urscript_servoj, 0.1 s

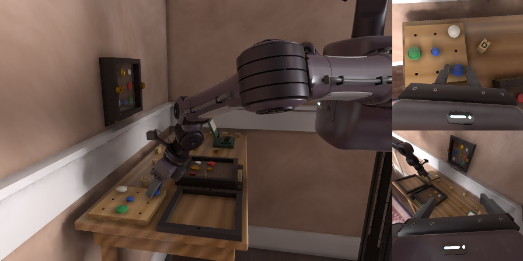R joints 120 137 -73 135 -63 41 -116, 334 -381 350, 80 48 -36, 59 -74 31, 110. L joints 94 36 -110 95 -50 -22 -46, 609 117 32, 52 -10 -85, -19 -98 0, 40. Torso joints 608. Base. Camera 368 771 383, 17 -95 -25, -98 -17 0
servoj([2.0970, 2.3964, -1.2725, 2.3603, -1.0959, 0.7073, -2.0276]) # right
rq_move(0) # right
servoj([1.6333, 0.6232, -1.9149, 1.6607, -0.8673, -0.3851, -0.8036]) # left
rq_move(161) # left
set_torso([0.608])
set_base([0.000, 0.000, 0.0000])

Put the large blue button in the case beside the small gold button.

servoj([1.6343, 0.6233, -1.9140, 1.6617, -0.8690, -0.3849, -0.8026]) # left
rq_move(252) # left
set_base([0.000, 0.000, -0.0002])
